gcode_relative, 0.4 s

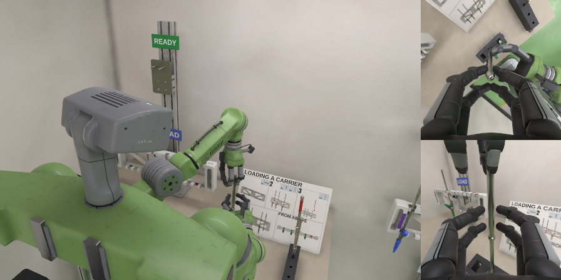R 593 -87 321, 86 51 0, 51 -86 0, 19, tips 19 -17 147, 18 17 147, -18 17 147, -18 -17 147. L 583 -73 411, 0 0 -100, -69 -72 0, 5, tips 18 9 147, 18 -12 147, -18 -6 146, -18 5 145. Base. Camera -293 -333 1056, 83 33 -46, 38 -93 2

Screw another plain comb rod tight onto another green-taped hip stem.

T1 G91 G1 X0.3 Y-0.4 Z0.3
T2 G91 G1 X11.1 Y4.9 Z-0.2 A0.0 B0.0 C-38.3 S0.0
